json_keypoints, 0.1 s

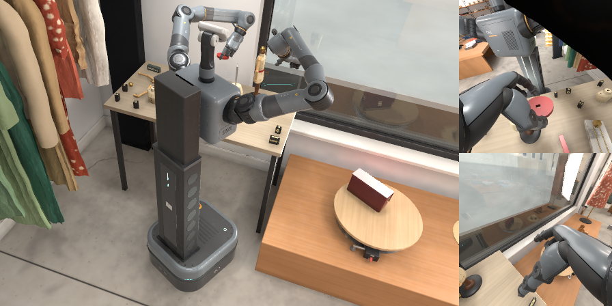R 483 -115 473, 33 38 -87, 77 -64 1, 67, tips 17 -10 123, 29 103 124, 6 44 75, -13 40 67. L 459 283 349, -17 36 -92, 83 55 6, 29, tips 18 -15 124, 26 -76 125, 6 -45 63, -14 -42 56. Base. Camera -967 -1008 1428, 56 47 -68, 69 -72 8
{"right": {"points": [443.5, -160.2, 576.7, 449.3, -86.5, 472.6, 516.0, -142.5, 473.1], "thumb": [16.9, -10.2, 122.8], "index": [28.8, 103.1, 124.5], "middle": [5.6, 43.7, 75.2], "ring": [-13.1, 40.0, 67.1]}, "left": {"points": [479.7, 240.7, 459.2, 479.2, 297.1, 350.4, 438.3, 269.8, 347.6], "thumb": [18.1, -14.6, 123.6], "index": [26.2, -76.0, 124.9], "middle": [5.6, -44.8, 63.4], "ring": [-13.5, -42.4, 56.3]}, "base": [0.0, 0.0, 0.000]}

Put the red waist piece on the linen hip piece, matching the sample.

{"right": {"points": [443.4, -160.5, 576.9, 449.3, -86.8, 472.9, 515.8, -142.7, 473.4], "thumb": [16.8, -9.9, 122.9], "index": [29.0, 103.0, 124.5], "middle": [5.6, 44.2, 75.2], "ring": [-13.0, 39.5, 67.4]}, "left": {"points": [488.6, 195.3, 477.0, 474.2, 245.9, 367.8, 448.9, 223.0, 365.9], "thumb": [20.5, -26.9, 122.4], "index": [25.2, -65.4, 123.1], "middle": [5.6, -45.0, 64.1], "ring": [-13.4, -42.4, 56.2]}}
